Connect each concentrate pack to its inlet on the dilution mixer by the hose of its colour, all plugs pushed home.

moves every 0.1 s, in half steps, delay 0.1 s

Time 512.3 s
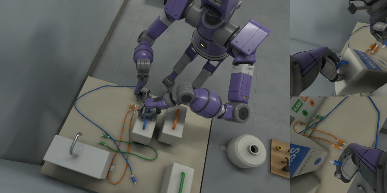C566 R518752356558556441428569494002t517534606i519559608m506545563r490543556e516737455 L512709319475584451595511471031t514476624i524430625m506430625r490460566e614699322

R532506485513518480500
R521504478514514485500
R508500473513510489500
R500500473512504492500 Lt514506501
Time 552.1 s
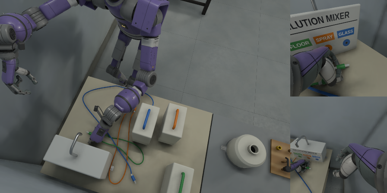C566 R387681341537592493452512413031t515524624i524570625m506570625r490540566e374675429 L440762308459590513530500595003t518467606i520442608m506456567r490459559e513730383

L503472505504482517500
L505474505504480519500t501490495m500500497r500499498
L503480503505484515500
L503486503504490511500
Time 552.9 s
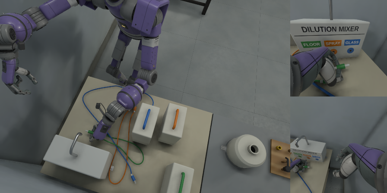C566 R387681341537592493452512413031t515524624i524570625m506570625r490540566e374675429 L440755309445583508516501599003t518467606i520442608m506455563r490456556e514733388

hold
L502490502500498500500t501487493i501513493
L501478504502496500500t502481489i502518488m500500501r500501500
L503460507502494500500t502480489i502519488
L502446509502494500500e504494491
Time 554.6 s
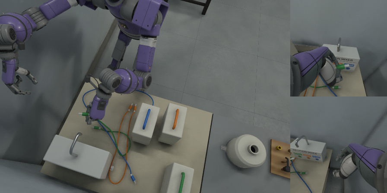C566 R387681341537592493452512413031t515524624i524570625m506570625r490540566e374675429 L443702318442581500490493599002t516466606i519443607m506455563r490457556e504720374

L502486502500498500500
hold
L500500500
hold
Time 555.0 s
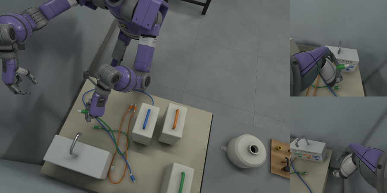C566 R387681341537592493452512413031t515524624i524570625m506570625r490540566e374675429 L444700319442582499488493599002t516466606i519443607m506455563r490457556e504719374

Le510496494
Le537484484
L500498500e562470471
Le571460467
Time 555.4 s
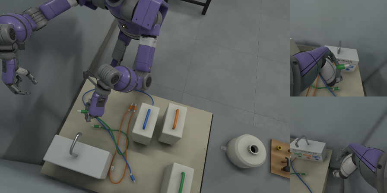C566 R387681341537592493452512413031t515524624i524570625m506570625r490540566e374675429 L443700319442582499488493599002t516466606i519443607m506455563r490457556e510716371

Le573454470
Le568448473
Le563444476
Le558440479
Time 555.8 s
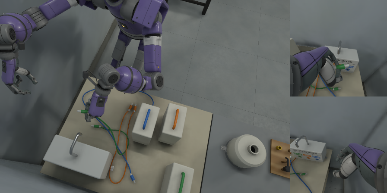C566 R387681341537592493452512413031t515524624i524570625m506570625r490540566e374675429 L443700319443582499488493599002t516466606i519443607m506455563r490457556e524706365

Le554436482
Le547434484
Le538442488
hold
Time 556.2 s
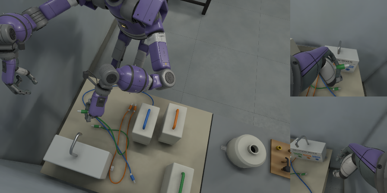C566 R387681341537592493452512413031t515524624i524570625m506570625r490540566e374675429 L443700319442582499488493599002t516466606i519443607m506455563r490457556e534693361

hold
L500500500
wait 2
B500501501
B502504503
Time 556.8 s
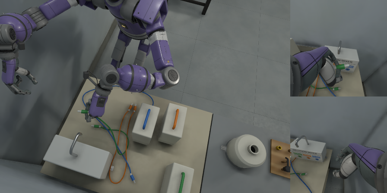C566 R387681341537592493452512413031t515524624i524570625m506570625r490540566e374675429 L443700319442582499488493599002t516466606i519443607m506455563r490457556e535692361

B504508507
B506513512
B507518516
B509523519
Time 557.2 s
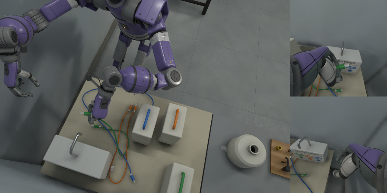C566 R393681335538592494455512412031t515524624i524570625m506570625r490540566e378675421 L450700314442582497486493599002t516466606i519443607m506455563r490457556e542692359

B510526522
B512529526
B513533529
B514536531
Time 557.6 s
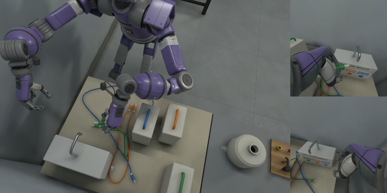C566 R410681320538592496461512409031t515524624i524570625m506570625r490540566e391675404 L468700303443582493479493598002t516466606i519443607m506455563r490457556e558692353

B514537532
B515539534
B516539534
B516539534
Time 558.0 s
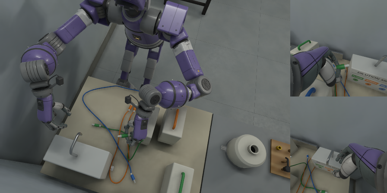C566 R436681301538592500470512406031t515524624i524570625m506570625r490540566e409675382 L496700290443582488470493595002t516466606i519443607m506455563r490457556e580692348

B515539534
B515539533
B514537532
B513534530
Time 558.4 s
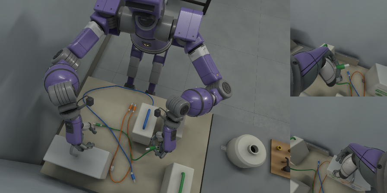C566 R464681283538592504479512403031t515524624i524570625m506570625r490540566e429675362 L525700278445582483461493592002t516466606i519443608m506455563r490457556e603692345

B513532528
B511528524
B510524521
B508520518
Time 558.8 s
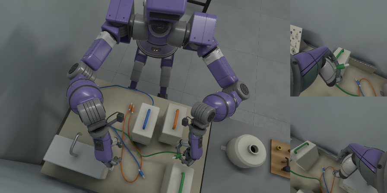C566 R488681272537593507487513402031t515524624i524570625m506570625r490540566e446675348 L549700271446582478454493588002t516466606i519443608m506455563r490457556e621692344

B507515514
B505511510
B503507506
hold
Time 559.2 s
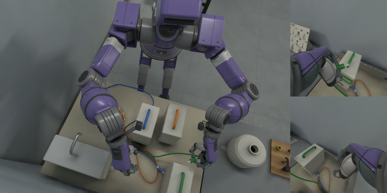C566 R500681267537593508490512401031t515524624i524570625m506570625r490540566e453675343 L560700269447582476450493587002t516466606i519443608m506455563r490457556e628692344

hold
hold
hold
hold
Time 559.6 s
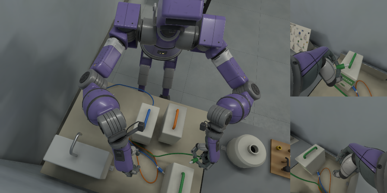C566 R500681267537592508491512401031t515524624i524570625m506570625r490540566e453675343 L560700269447582476450493586002t516466606i519443608m506455563r490457556e628692344

R506502499498496502500 L503506503503498503500
R511502498495492503500 L506512510507494506500t504479487i504519487m500500499r500499500
R519504496492488506500 L511524515512490509500i504520487
R526506494490484510500 L516534520516488512500
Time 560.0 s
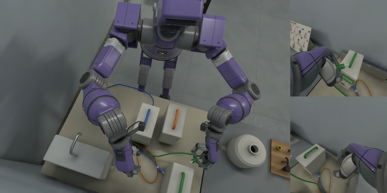C566 R501682267536593507494510401031t515524624i524570625m506570625r490540566e454675342 L561701270446581477448489585002t517466606i519443607m506455563r490457556e629693345

R534510494487476513500 L515546524521484515500
R536510494484474515500 L513552525525482518500
R541512493482472516500 L507560524526480520500
R543512493482470516500 L505564524528480521500
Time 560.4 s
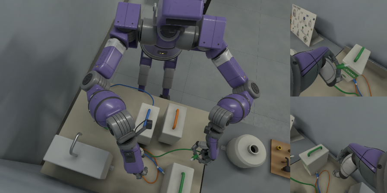C566 R508684265525597503510500401031t515524624i524570625m506570625r490540566e457676341 L564711275439577483441470575002t517466606i519443608m506455563r490456556e631697349

R543512493482470516500 L501564521528480521500
R543512493482470516500 L497564520526480520500e503522515
R541512493482472516500 L496564519525480518500
R539512492482472516500 L497564520527480518500
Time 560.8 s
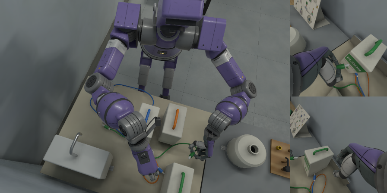C566 R516686263514599494532490406031t515524624i524570625m506570625r490540566e461677340 L563724280430570487438448558002t517466606i519443608m506455563r490456556e632702352

R541514493482470514500 L494566519528480521500
R541514493482470514500 L490564518526480522500
R541514493484472517500 L486564515526480520500
R540512495482472516500 L485564513527480518500
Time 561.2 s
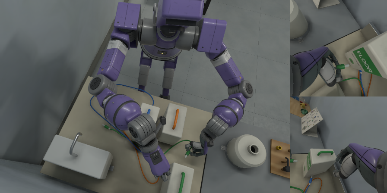C566 R524689261505599484552484416031t515524624i524570625m506570625r490540566e465678339 L562737284422561489440429537002t516466606i519443608m506455563r490456556e630709356

R541512493482470516500 L482560508527480518500
R538514494482470516500 L483552504523482516500
R540512495482472516500 L482542496522486511500
R540514495484472515500 L485530486519490506500
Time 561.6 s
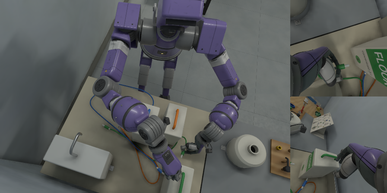C566 R533691260497596471571482432031t515524624i524570625m506570625r490540566e469679338 L558749285416553488446417515002t516466606i519443608m506455563r490456556e625714356

R539514492484472515500 L486514478516494504500
R539514492482470514500 L489504477513498499500
R538514494482470516500 L492498480509498498500
R538512494482472514500e519494496 L495498487505498497500
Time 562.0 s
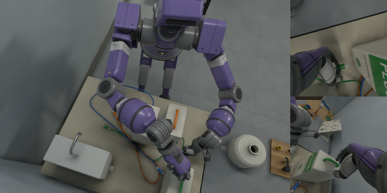C566 R541694258494591459585483451031t515524624i524570625m506570625r490540566e474680337 L555752281416553491447415504002t516466606i519443608m506455563r490456556e619714351

R534510495485476513500 L497500493502500498500
R528510496487480511500
R519510496492484508500
R513504499495490505500
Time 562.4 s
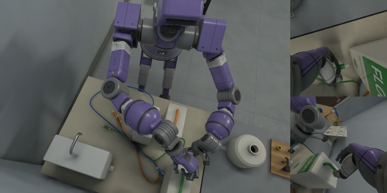C566 R547696256493585448594488467031t515524624i524570625m506570625r490540566e478679336 L555752280416554492446416502002t516466606i519443608m506455563r490456556e618714350

R506500499
R502500500498498502500
hold
R500500500500500500500
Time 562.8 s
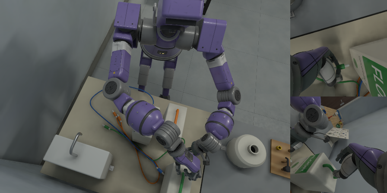C566 R548697256493584446595489471031t515524624i524570625m506570625r490540566e478679336 L555752280416554492446416502002t516466606i519443608m506455563r490456556e618714350

R500502498
R499510494
R496520489
R496534481
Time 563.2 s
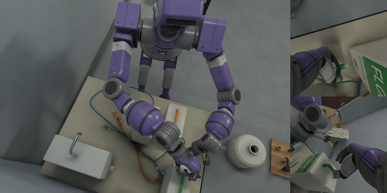C566 R548698255493584446595489471031t515524624i524570625m506570625r490540566e479680336 L555752280416554492446416502002t516466606i519443608m506455563r490456556e618714350

R496542474
R496542472
R495538476
R498532483
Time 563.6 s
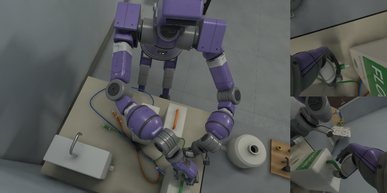C566 R548706250493584447595489471031t515524624i524570625m506570625r490540566e482682337 L555752280416554492446416502002t516466606i519443608m506455563r490456556e618714350

R498526489
R499520494
R499520496
R497520495
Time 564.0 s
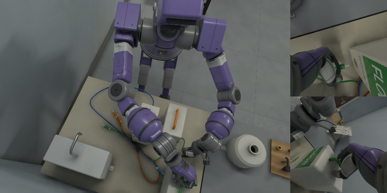C566 R548709249494584446595488471031t513524624i523569625m506570625r490540566e483683337 L555751280416554492446416503002t516466606i519443608m506455563r490456556e618713350

R497520495t503500501
hold
Rt504500501
Rt504500501i501501501
R497520495502500498500t505500501 L497502493500496502500
L496504491498494502500
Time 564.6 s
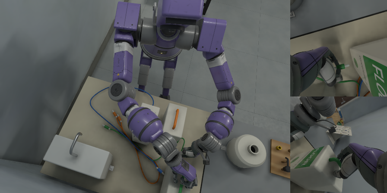C566 R548709249494584446595488470031t513524624i523569626m506570625r490540566e483683337 L555751280416553491446416502002t516466606i519443608m506455563r490456556e618714350

Ri501502500 L494506488496492501500
R497522495t506500500 L495506487493492503500
Ri501502500 L495506487493492503500
L496506489496494501500
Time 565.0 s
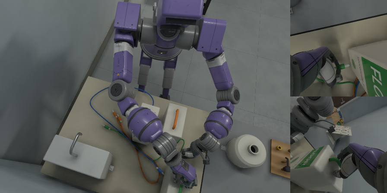C566 R548709249494584446595488470031t513524624i524570625m506570625r490540566e483683337 L554752278416552485447415503002t516466606i519443608m506455563r490456556e618715350

Rt507500500 L495504493
Ri501502500 L499502496500498500500
hold
Rt508500501
hold
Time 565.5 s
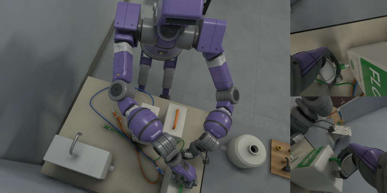C566 R547709248494584446595488470031t514524624i524570625m506570625r490540566e483683337 L554753277416551483447415503002t516466606i519443608m506455563r490456556e618715351

hold
Ri501501501 L499504496
Rt509499501
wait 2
Ri500501500
Rt509499500
L499502494
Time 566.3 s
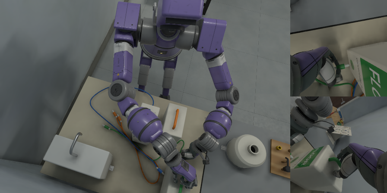C566 R547709248494584446595488471031t514524624i524570625m506570625r490540566e483683337 L553753277416551483447415503002t516466606i519443608m506455563r490456556e617715350

L498502489
Rt510499500i500501500 L495502487
Rt510500501 L495502485
Ri499502501 L495500485500500500500
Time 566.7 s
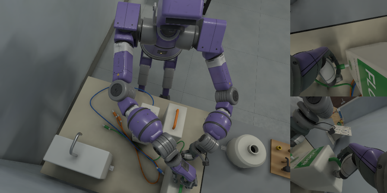C566 R548709248494584446595488471031t514524624i524570625m506570625r490540566e483683337 L553753275416551483447415503002t516466606i519443608m506455563r490456556e616715349

L497500487
Rt511499501 L498502491
hold
Ri500499499
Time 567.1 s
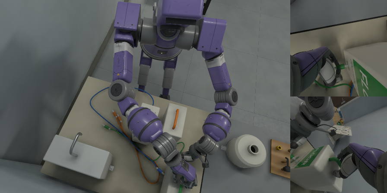C566 R548709248493584446595489471031t514524625i523571626m506570625r490540566e484683337 L552753273416551483447415503002t516466606i519442608m506455563r490456556e615715348

hold
Rt512499500
L499502494504502499500t505473481i505525481
L501502494513508497500t506471479i506526479
R498524498 L501500494515510495500i506527479
R498528498
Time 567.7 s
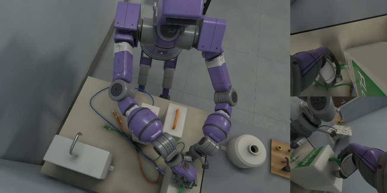C566 R547709248493584446595489471031t514524624i523570625m506570625r490540566e484683337 L553753273416553489446416500002t516466606i519442607m506455563r490456556e612713345

R498530498
R499534496t513499500
R499536496i501499500 L499504496
R497540495t514499501 L498504491502500498500
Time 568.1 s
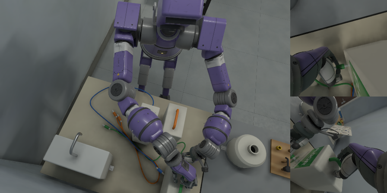C566 R548709248493583445595489471032t513523624i523570625m506570625r490540566e484683337 L553752273416554491446416499001t516465606i519442608m506455563r490456556e612712345

R497542495t506503500i500499500m500498499r500500499 L497502487504502499500
R497542497t503510499i500496500m500495499r500500497 L496502483
Rt504516497i500493499m500492498 L494502480
Rr500500497 L494504482504502499500
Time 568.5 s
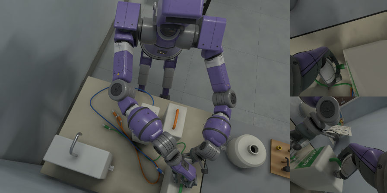C566 R548709249494583445595487471024t512528623i522569625m506565624r490540564e483684337 L552752272417555493445416499001t515465606i519442608m506455563r490456556e610711343

Rt504510498m500498499r500500497 L495502485
R493538496t502499500i502497500m500502500 L496502483
Rt501494502i502499501m500504501r500500497 L494502482502500500500
Rt501492502i502500500m500504501r500501497
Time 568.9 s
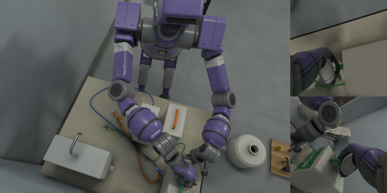C566 R548710249496583445595485471014t515537621i521567624m506564623r490540561e483685337 L552753271417556495445417497001t513464605i519442607m506455563r490456556e608710341

Rt500491502m500503501
Rt501490503i502501501m500502501r500501499 L495500487
Rm500502501r500500501
Rt501489503i502501501r500500502
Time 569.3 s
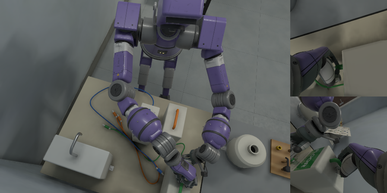C566 R548710249496583445595485471016t514536621i521567624m506568625r490541559e483685337 L552753271417556495444417497001t513464605i518442608m506455563r490456556e608710341

Rr500499503
R493536496t501491503i502500501m500498500r500499503 L494500488t508475483i506525481m500500501r500501500
R493534496 L498502491500500500500t507486492i503514491m500501505r500502504
Rr500500502 L499502494t505501500i500498499m500502508r500504507e505494497
R491534496 Lt504508502i499492500m500500506r500502507
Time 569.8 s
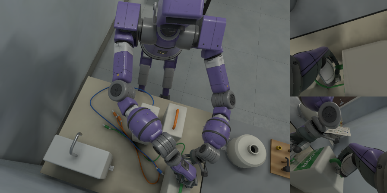C566 R549710249496583445595485471015t514536622i521567624m506567625r490540562e483685337 L552752271417556494445417497001t513465606i518441608m506456565r490458558e609710342

Lt505509502i499492500m500500504r500501507
Rr500500501 Lt503509502i499493500m500500502r500500507
L500504498500504500500t501503499i500498500m500500504
L502504502498508502500t499499499r500499504
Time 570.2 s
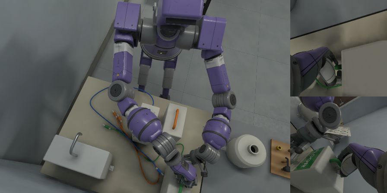C566 R548710249496583445595485471015t514536622i521567624m506566625r490540564e483685337 L552752271417556495445417497014t518474608i517432607m506457571r490460567e609710341

L505502505493514503500t499498499i500502500
L506500510489522504500m500500501r500499500
L506500510487526503500r500500498
L506502508491520504500r500501497
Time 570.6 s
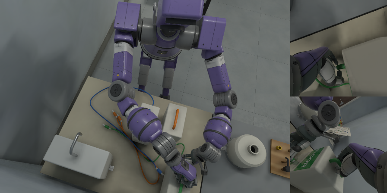C566 R549710249496583445595485471015t514536622i521567624m506566625r490540564e483685337 L553752273416554502446416509012t517473606i517434608m506457574r490459569e612710343

L503502503493512503500
hold
L500502498500502500500r500500499
L501502496
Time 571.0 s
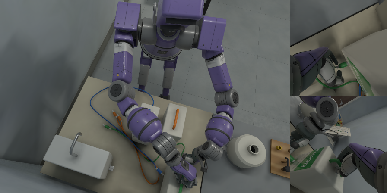C566 R549709249496583445595485471015t514536622i521567624m506566625r490540564e483685337 L554752275415553506448416516012t517472606i517434608m506457574r490460567e613711344

hold
hold
hold
L503504497t500497500i500503500
Lt500495500i500505500
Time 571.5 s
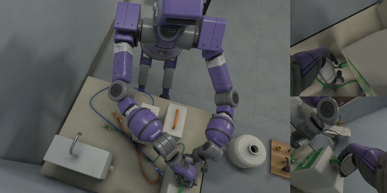C566 R549709249496583445595485471015t514536622i521567624m506566625r490540564e483685337 L554752274415553506448416516012t517472606i517434608m506457574r490460566e613711344

L503504495
Li500505500
Li500505500
Lt500499500i500505500
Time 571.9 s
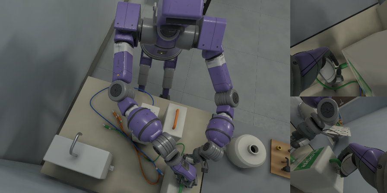C566 R549709249496583445595485471015t514536622i521567624m506566625r490540564e483685337 L554752274415553506448416516004t517467606i518440608m506457574r490460566e613711344

Lt500498500i500505500
L500504498t500497500i500505500
R491536496 Lt500496500i500505500
R491538496 Lt500501499i500501499
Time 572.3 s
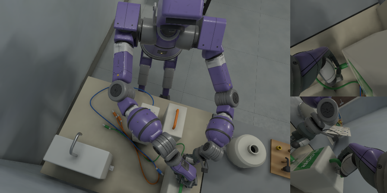C566 R549709249496583445595485471015t514536622i521567624m506566625r490540564e483685337 L555752274415553506448416516000t517466607i519445609m506457574r490460566e613711344

R491540496 L497502497t502492495i502508495m500500499r500500499
R491542496 L494500499t503484489i504515488m500500497r500500497
R491546496 L495500497t504477485i505520484
L496500491502500500500t504476484i505523482m500500497r500500497
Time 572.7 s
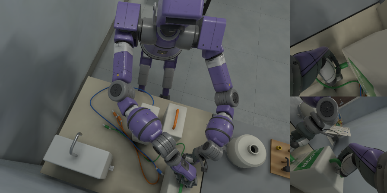C566 R549710249496583445595485471015t514536622i521567624m506566625r490540564e483685337 L554752275416553506448416516000t518463605i519446607m506457572r490460564e613711344

R491548496 L498502489502502498500t503479486i505520485m500500497r500500497
R493546496 L497502487502502498500t504477484i506522483m500500497
R492546498 L495502485t504476483i506523482m500500497r500500497
L496500483502502500500i506524481m500500497r500499497
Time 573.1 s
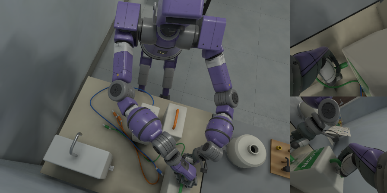C566 R549710249496583444594485471015t514536622i520567624m506566625r490540564e483685337 L554752275416554508448416515000t517463605i519446607m506457568r490460560e612710343

R494546501 L494498480502502500500t505475482m500500497
L493498478502500500500
Li506525480m500500497r500499498
hold
